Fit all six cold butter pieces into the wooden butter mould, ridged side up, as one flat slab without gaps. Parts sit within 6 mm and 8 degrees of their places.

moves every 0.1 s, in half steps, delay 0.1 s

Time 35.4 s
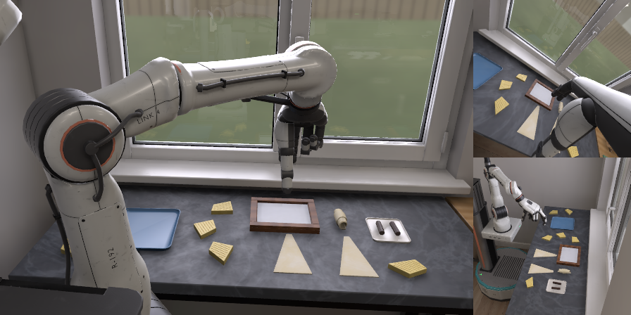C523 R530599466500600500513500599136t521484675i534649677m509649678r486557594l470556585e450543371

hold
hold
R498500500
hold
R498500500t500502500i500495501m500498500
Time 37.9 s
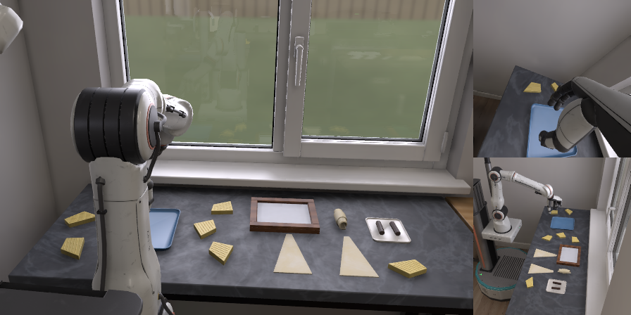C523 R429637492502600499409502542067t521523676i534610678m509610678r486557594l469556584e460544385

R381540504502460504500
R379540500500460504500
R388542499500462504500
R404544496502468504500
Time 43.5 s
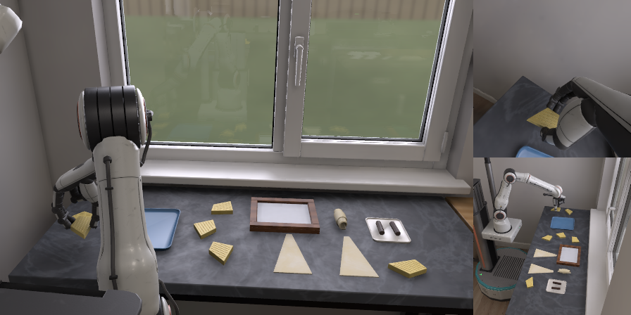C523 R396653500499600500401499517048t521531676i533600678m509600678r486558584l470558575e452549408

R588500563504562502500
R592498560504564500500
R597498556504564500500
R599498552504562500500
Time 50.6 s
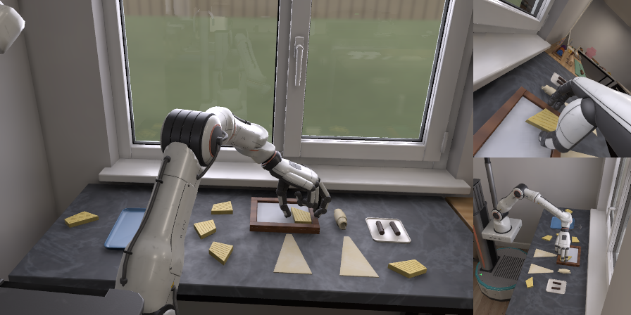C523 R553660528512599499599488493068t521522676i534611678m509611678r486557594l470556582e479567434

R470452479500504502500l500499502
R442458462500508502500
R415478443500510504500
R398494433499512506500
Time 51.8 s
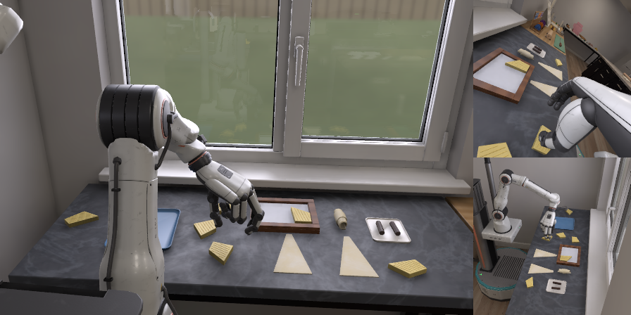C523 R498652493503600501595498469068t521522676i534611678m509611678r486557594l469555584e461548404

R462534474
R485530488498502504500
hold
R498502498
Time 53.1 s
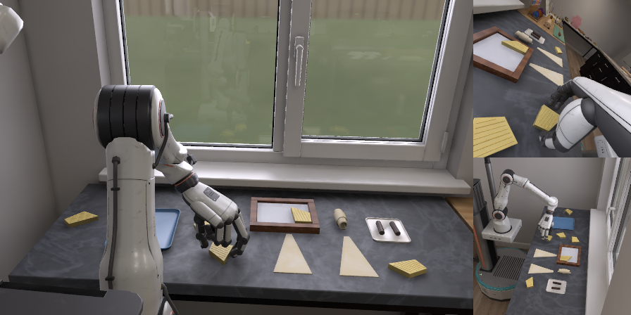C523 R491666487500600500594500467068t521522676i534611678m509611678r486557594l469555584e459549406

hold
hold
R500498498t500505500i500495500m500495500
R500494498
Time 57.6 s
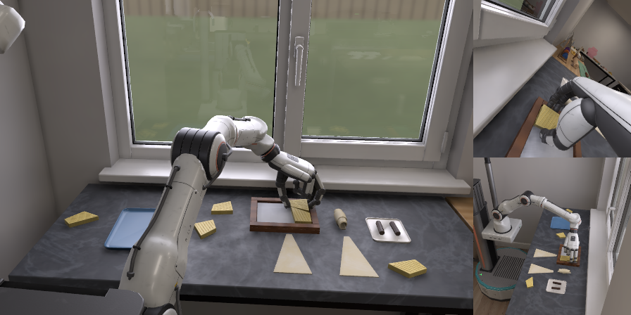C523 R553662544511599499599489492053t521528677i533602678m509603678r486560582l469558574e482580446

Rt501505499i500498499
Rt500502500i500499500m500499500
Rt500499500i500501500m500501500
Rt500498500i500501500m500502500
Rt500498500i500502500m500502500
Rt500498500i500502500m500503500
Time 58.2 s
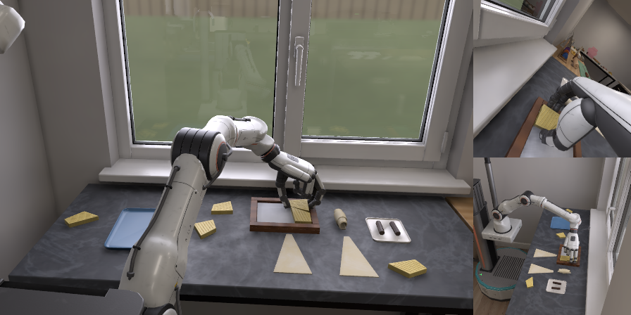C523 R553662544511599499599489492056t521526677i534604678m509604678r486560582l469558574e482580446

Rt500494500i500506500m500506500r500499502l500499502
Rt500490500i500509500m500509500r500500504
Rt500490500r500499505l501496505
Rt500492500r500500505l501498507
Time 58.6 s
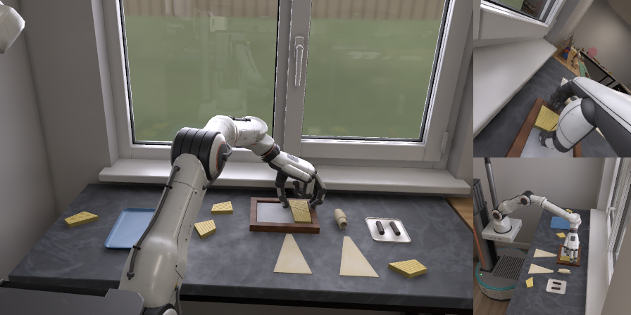C523 R553662544511599499599489492070t521520677i534611678m509612678r486559585l469557576e482580446

Rt501495500r500500505
Rr500500503l500501504
Rr500500503l501500503
Rr500499502
R498496498t500499500r500499502
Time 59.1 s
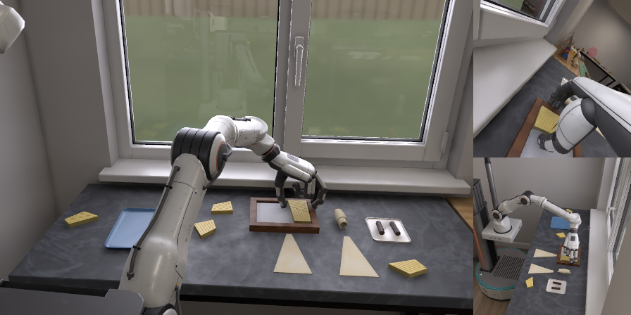C523 R553662544511599499599489493076t521516677i534613678m509614678r486559591l470555584e482580446

R498482498r500499502
R494466499t500502500r500499502
R474452499500498500500t500504500
R446452501500496502500
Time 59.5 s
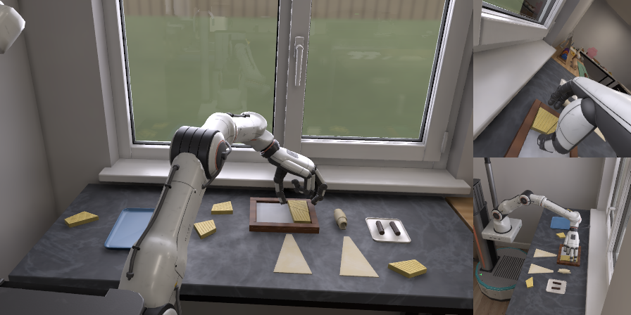C523 R552657544511599499599489493076t522516677i534613678m509614678r486558593l470555584e481579446

R411468501500492504500
R385488502499490506500
R371498503499488508500m500499500
R371498505499488508500
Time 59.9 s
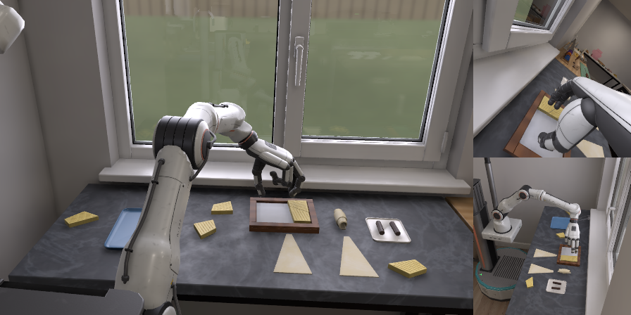C523 R531652545508600500600492499074t522519677i534613678m509614678r486557594l470555584e474572442

R373498503499488508500
R373500503499488510500
R383506502499488508500
R401516502499490508500
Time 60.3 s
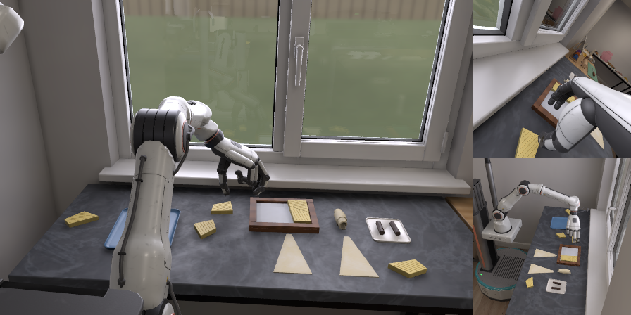C523 R503652546503600501600497508073t522519677i534613678m509613678r486557594l470555584e464568438

R436526502499494506500
R468532501
R490522499
hold
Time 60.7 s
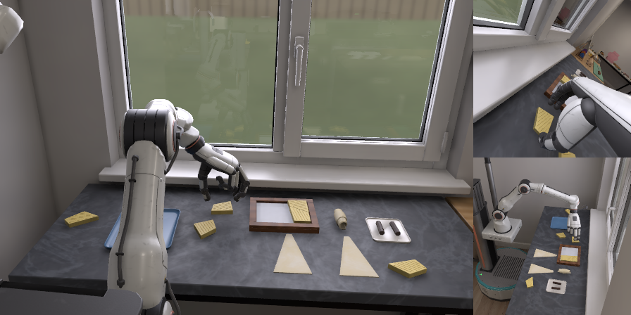C523 R490658547501600500599499512073t522519677i534613678m509613678r486557594l470555584e459568438

R502498496500500502500
hold
R502500498
R502510498
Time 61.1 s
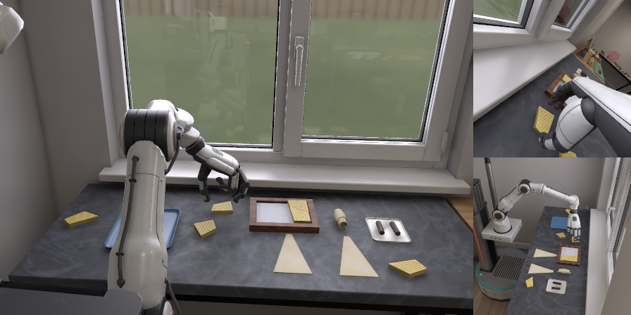C523 R491659547500600500599500512073t522519677i534613678m509613678r486557594l470555584e459568438

R502524498500498500500
R502532498
R502530498
R500522498
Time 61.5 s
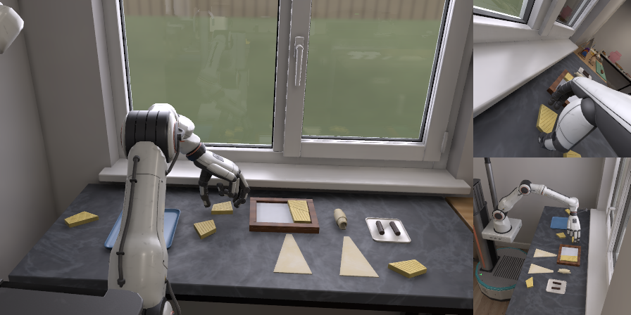C523 R491664547500600500599500513073t522519677i534613678m509613678r486557594l470555584e459569439

R500514498
R500508498
hold
Rm500501500
hold
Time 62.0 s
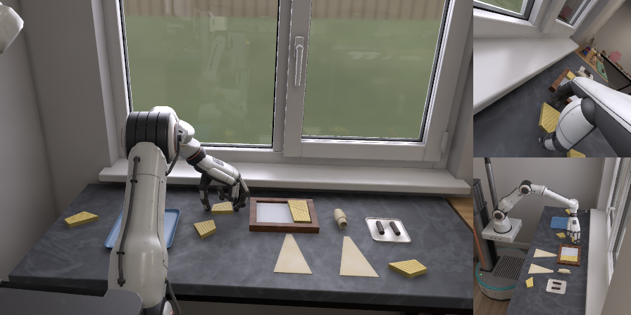C523 R491667547500600500599500513073t522519677i534613678m509613678r486557594l470555584e459569440

R500500498t500503500i500497500m500497500
R500498498t500505500i500495500m500495500
R500494498
Rt500505500i500495500m500495500
Rt500504500i500495500m500495500
Rt500499500i500495500m500495500
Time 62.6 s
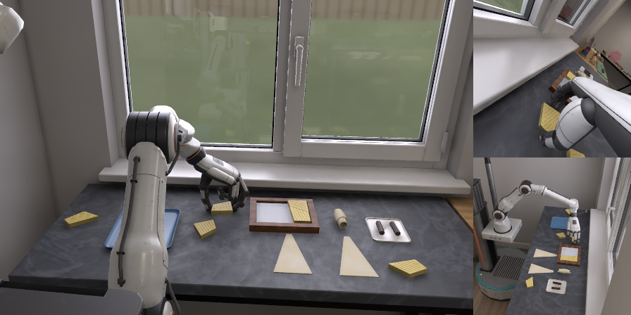C523 R491666547500600500599500513064t522523677i534608678m509608678r486557594l470555584e459569440

Rt500502500i500499500m500499500
Rt500507499m500499499r500500496l500501497
Rl501500496
R502494498t500508499i500497499m500497499r500500496l501500496
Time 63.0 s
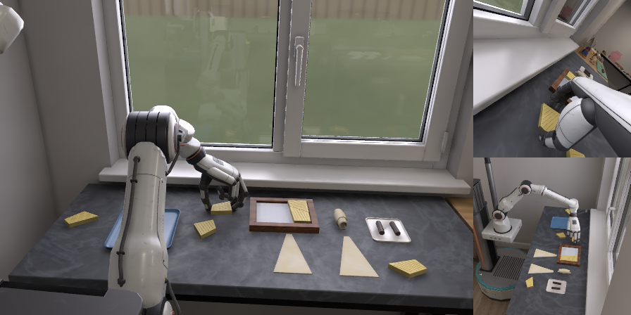C523 R491666547500600500599500513061t522523677i534606678m509606678r486557593l470555584e459569440

R502488498r500500496l501501496
R502472498i499496499r500500496l501501496
R506454497r499500496
R529438487500502498500r499501496l500501497
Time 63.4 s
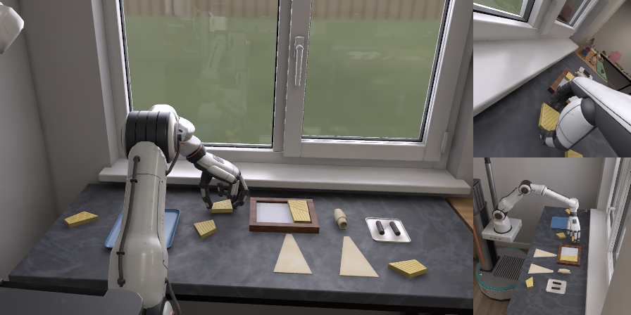C523 R491664547500600500599500513059t521525676i534606678m509606678r486557587l470556578e459569439

R557438474501504494500
R586456461501504490500
R606482450501506488500i500497500r500502498l500501498
R616494447501508486500
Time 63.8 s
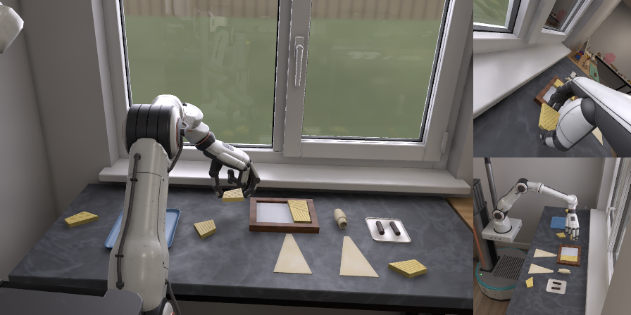C523 R503652542504600501599496511059t521526676i533606678m509606678r486558584l470558575e462563433

R614496449501508486500
R607500453501506486500
R591506459499506488500
R563516470499504492500
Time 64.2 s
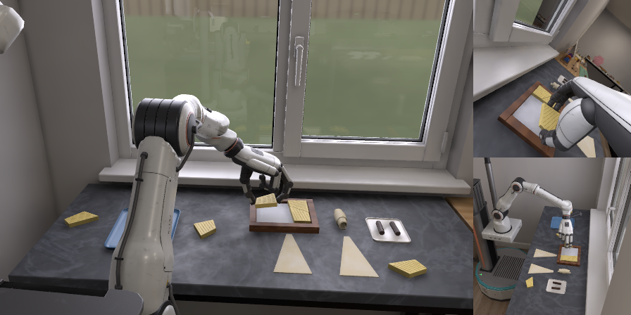C523 R528652531513599501599487506059t521526676i534606678m509606678r486560582l469558574e469560427

R534526483501502494500
R513520493
hold
hold
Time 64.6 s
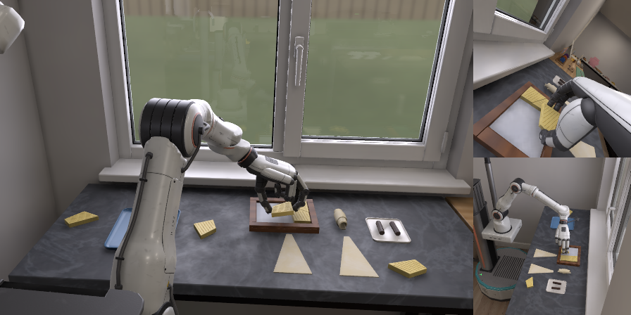C523 R537656527517598501598483504059t521526676i534606678m509606678r486560582l469558574e471560427

hold
hold
hold
R498502500500502500500
R496506500500504500500
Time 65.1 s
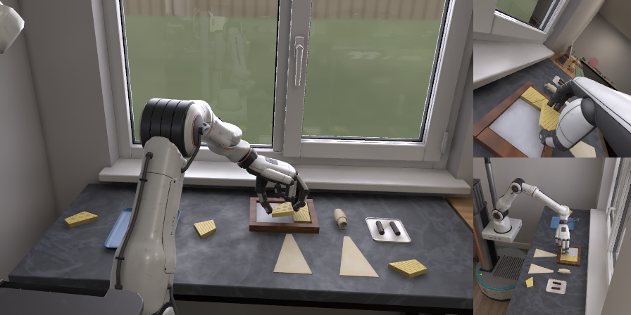C523 R537656527518598501598482504059t521526676i534606678m509606678r486560582l469558574e471560427

R496514498
R498520496t502506500r500501499
R500520498
R500514500
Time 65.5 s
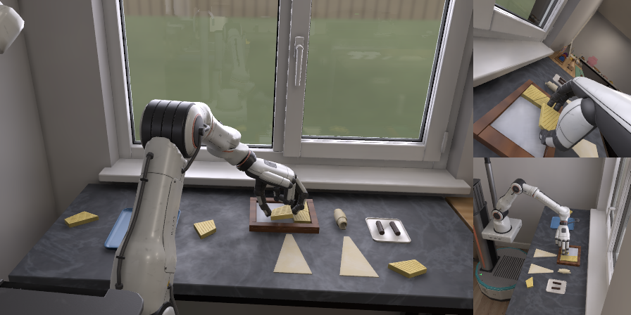C523 R537659527518598500598482502059t521526676i534606678m509606678r486560582l469558574e471561429

hold
hold
hold
R500498498t500504500i500498500
Rt500501500i500499500m500499500
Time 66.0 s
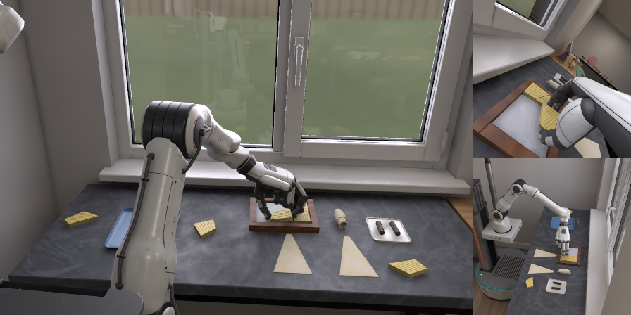C523 R537661527518598500598482502059t523526677i534606678m509606678r486560581l469558574e472562430

Rt500499500i500501500m500501500
Rt500499500i500501500m500502500
Rt500498500i500502500m500502500
Rt500497500i500503500m500503500
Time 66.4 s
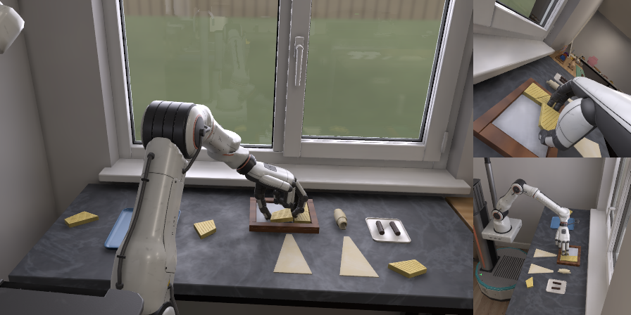C523 R537661527518598500598482502061t522525677i534607678m509607678r486560581l469558574e472562430

Rt500496500i500504500m500504500
Rm500503500
Rt500497500
Rt500497500
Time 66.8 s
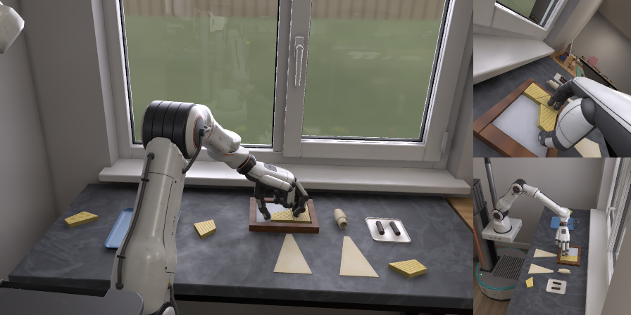C523 R537661527518598500598482502068t522522677i534611678m509611678r486560581l469558574e472561430

hold
hold
R498496498
R498484498
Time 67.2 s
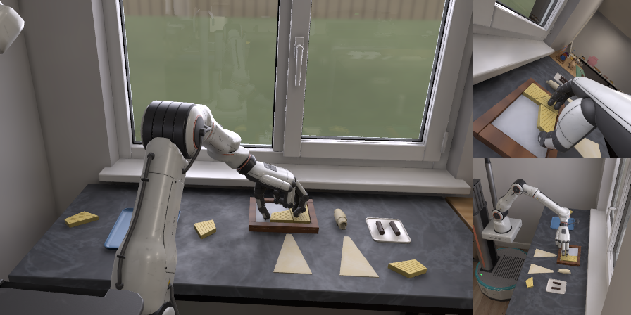C523 R537661527518598500598482502069t522521677i534611678m509611678r486560581l469558574e472561430

R496468500500498500500r500499502l500499502
R475456506500488500500t500501500r500500505
R448456515500476502500t499502500r500500506l501498507
R417470524500462502500r500499506
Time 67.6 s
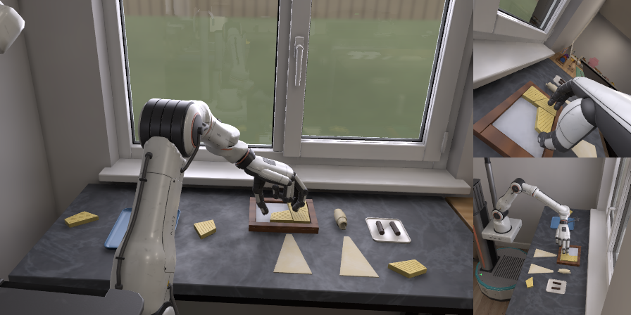C523 R535656527518598501598482506071t522519677i534611678m509611678r486560584l469558575e470559427

R392488529500452504500r499500504l500500505
R379498528500446504500r499500503l500500502
R379498526499446506500r500500503l500500503
R377498522499446506500
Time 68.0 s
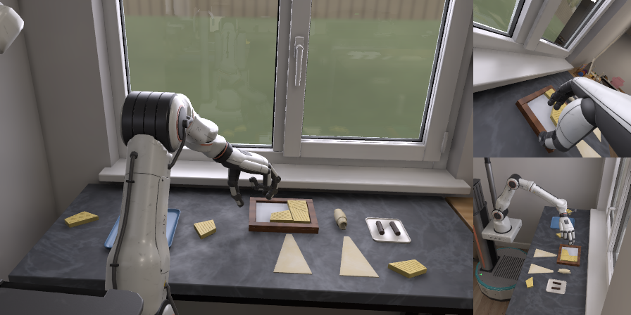C523 R513652534515599506591484539069t521521677i534611678m509611678r485560590l469557582e464554419

R378498518497446506500r500499502
R376498514497446506500r500499501l501499501
R376498514497446506500r500499501
R375498507497446506500r500499501
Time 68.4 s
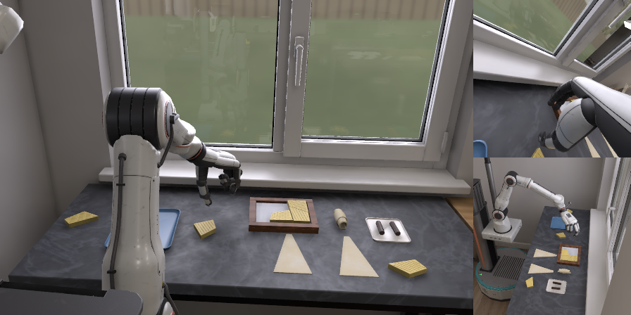C523 R485652539510599508568487572069t521521677i534611678m509611678r486559592l469556584e460551412

R375496503497446506500r500499501
R375496501497446506500
R375498499497446506500
R376498493497446506500
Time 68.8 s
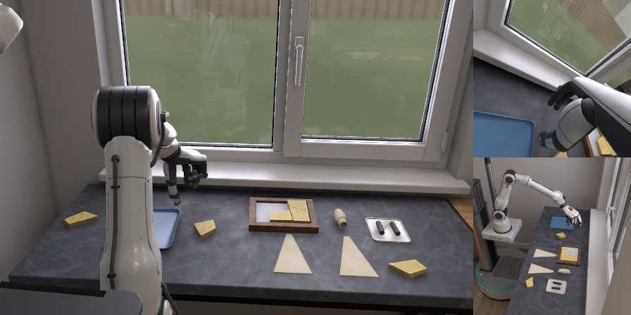C523 R457652541505600508533491594069t521521677i534611678m509611678r486557594l470555584e457550409

R376498489496446504500
R375498487496446504500
R373498483496446504500
R377498480496446504500
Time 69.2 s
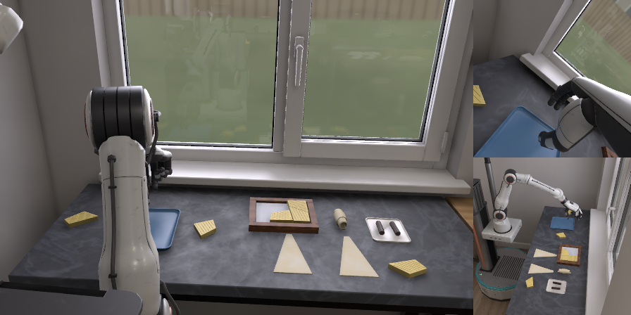C523 R429652539502600505493495600069t521521677i534611678m509611678r486557594l470555584e454550410

R376498475496446504500
R374498471496446504500
R377500467496446504500
R391508469496450504500
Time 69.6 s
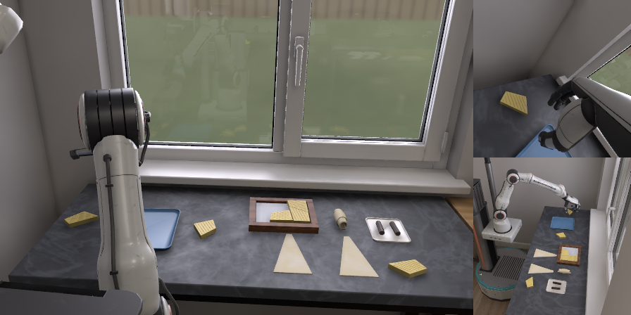C523 R399652534501600502449499586069t521521677i534611678m509611678r486557594l470555584e447553415

R407516470496458504500
R442526480498474504500
R471532489498486504500
R491522493
